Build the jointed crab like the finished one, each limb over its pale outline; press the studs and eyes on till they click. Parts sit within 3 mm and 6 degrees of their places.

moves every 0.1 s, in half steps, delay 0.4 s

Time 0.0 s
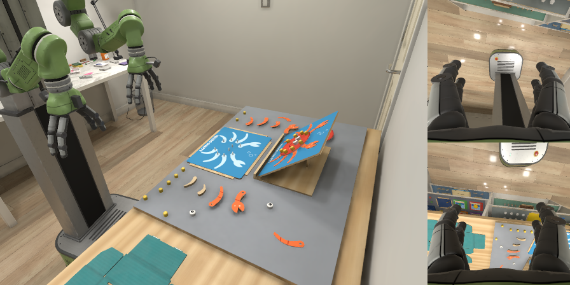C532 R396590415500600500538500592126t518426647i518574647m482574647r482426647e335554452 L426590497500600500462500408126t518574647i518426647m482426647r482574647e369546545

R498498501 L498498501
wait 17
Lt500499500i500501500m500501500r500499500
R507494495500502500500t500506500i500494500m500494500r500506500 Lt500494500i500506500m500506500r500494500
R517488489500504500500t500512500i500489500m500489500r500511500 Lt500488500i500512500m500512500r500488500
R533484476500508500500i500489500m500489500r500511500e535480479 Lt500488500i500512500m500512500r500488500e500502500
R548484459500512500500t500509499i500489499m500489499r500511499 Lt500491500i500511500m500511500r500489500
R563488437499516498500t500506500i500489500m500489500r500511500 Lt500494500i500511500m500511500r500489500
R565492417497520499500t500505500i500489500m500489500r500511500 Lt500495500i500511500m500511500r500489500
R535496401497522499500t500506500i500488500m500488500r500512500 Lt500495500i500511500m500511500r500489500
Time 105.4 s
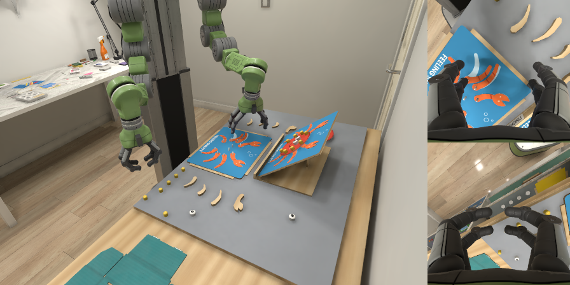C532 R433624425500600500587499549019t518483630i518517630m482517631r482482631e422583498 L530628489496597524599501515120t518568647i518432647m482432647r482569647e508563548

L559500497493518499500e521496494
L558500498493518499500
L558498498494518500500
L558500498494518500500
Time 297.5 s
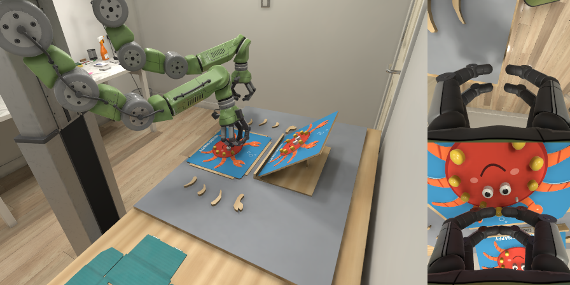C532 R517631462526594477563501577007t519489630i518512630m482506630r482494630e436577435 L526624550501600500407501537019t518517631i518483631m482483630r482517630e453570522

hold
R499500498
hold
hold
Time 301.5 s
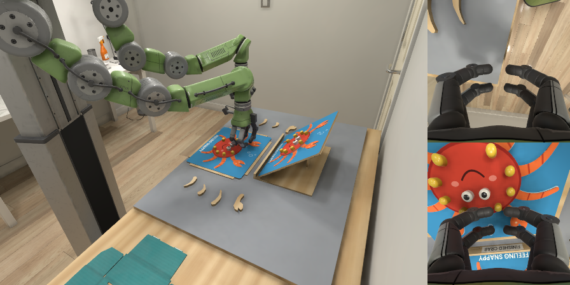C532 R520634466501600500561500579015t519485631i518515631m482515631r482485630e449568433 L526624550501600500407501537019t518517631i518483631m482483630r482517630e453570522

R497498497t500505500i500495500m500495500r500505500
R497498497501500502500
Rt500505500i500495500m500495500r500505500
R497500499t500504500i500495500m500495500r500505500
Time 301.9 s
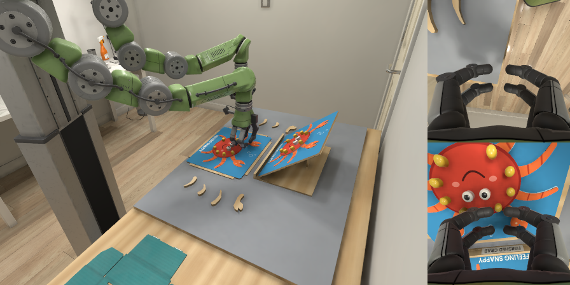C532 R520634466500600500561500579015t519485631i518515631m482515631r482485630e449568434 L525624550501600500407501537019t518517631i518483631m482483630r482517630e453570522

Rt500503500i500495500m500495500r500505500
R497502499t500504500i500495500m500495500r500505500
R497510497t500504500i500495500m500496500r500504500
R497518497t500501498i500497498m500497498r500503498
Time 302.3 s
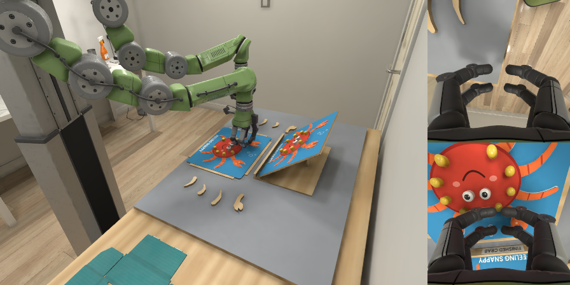C532 R520635466499600500561500579004t519490631i518510631m482510631r482490631e450567433 L526624550501600500407501537019t518517631i518483631m482483630r482517630e453570522

R495528498t500503498i500494497m500494496r500506496
R494538496t500505498i500491496m500490494r500510494
R494536496t500505499i500491497
Ri500492498
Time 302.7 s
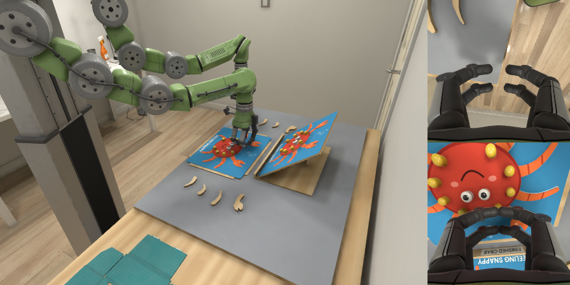C532 R520635466500600500561500579000t519494630i518506630m482507631r482493631e450567434 L525624550501600500407501537019t518517631i518483631m482483630r482517630e453570522

hold
R491532495
hold
R491528495
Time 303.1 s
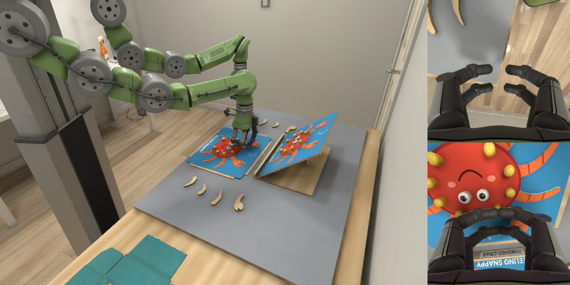C532 R520637466500600502561499579000t519493626i518505627m482506630r482494630e451566434 L525624550501600500407501537019t518517631i518483631m482483630r482517630e454570522

R491508495t500499503i500500501m500499497r500501497
R491486495t500486506i500515504m500514500r500486500
R494478496t500478503i500524503m500523500r500476500
R493470499t500478502i500523502m500523501r500477501
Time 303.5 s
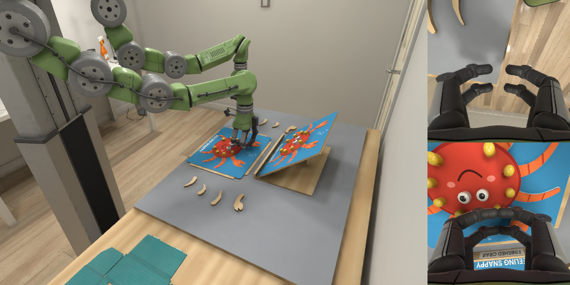C532 R520637466500600502561499579000t519493626i518505627m482506630r482494630e451566434 L525624550501600500407501537019t518517631i518483631m482483630r482517630e454570522

R476462499t500487501
R455452501499498498500t500495501
R418448506500494500500
R385450510500492500500
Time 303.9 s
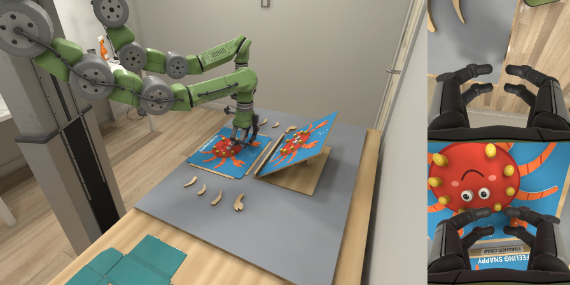C532 R520633466499600500561500579033t519474630i518524630m482524630r482476630e449568433 L526625550500600500407501537019t518517631i518483631m482483630r482517630e453570522

R369460513498492501500t500500499
R373470511499492503500
R402484508499494503500
R439494504499496503500
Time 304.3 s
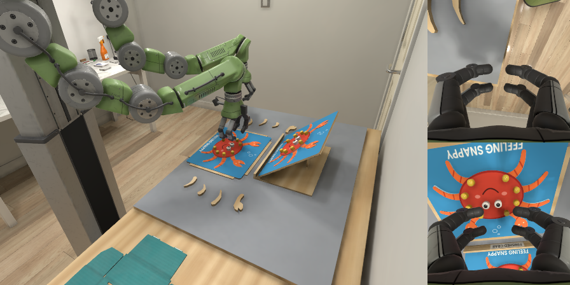C532 R504623467501600501558499581045t519469631i518530630m482530630r482470630e436576431 L525624550501600500407501537019t518517631i518483631m482483630r482517630e453570522

R472500501
hold
R497502499
hold
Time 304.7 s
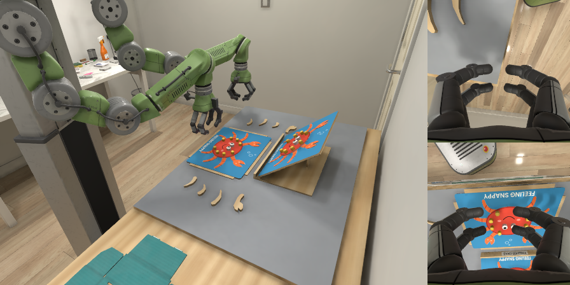C532 R483618469501600500554499584045t519469631i518530630m482530630r482470630e422580428 L525624550501600500407501537019t518517631i518483631m482483630r482517630e453570522

hold
hold
hold
hold
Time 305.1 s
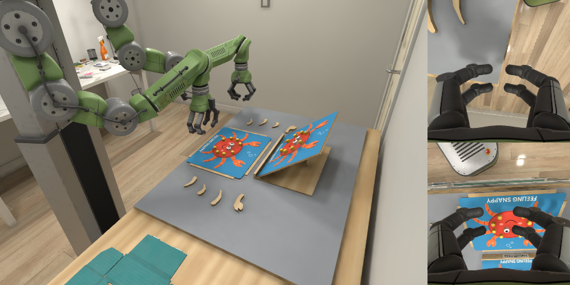C532 R483619469500600500554500584045t519469631i518530630m482530630r482470630e422580428 L526624550501600500407501537019t518517631i518483631m482483630r482517630e453570522

hold
hold
hold
hold
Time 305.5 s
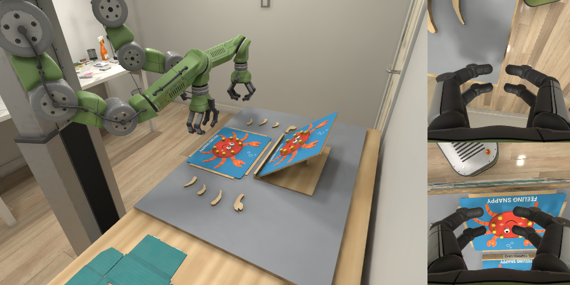C532 R483619469500600500554500584045t519469631i518530630m482530630r482470630e422580428 L525624550501600500407501537019t518517631i518483631m482483630r482517630e453570522

hold
hold
hold
hold
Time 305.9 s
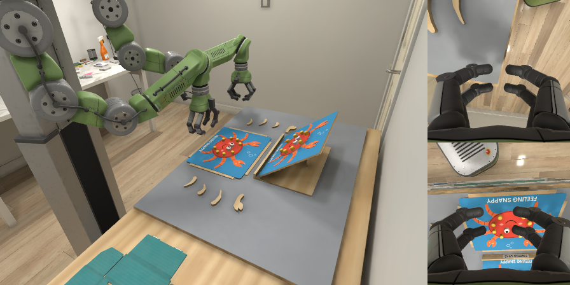C532 R483619469500600500554500584045t519469631i518530630m482530630r482470630e422580428 L525624550501600500407501537019t518517631i518483631m482483630r482517630e453570522

hold
hold
hold
hold
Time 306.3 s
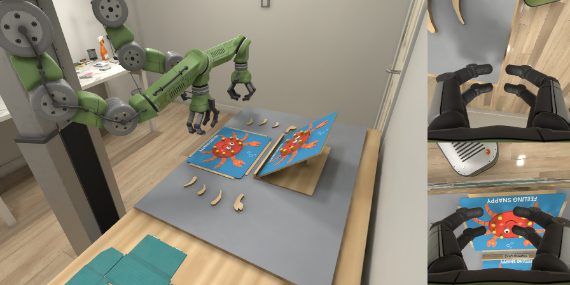C532 R483619469500600500554500584045t519469631i518530630m482530630r482470630e422580428 L525624550501600500407501537019t518517631i518483631m482483630r482517630e453570522

done
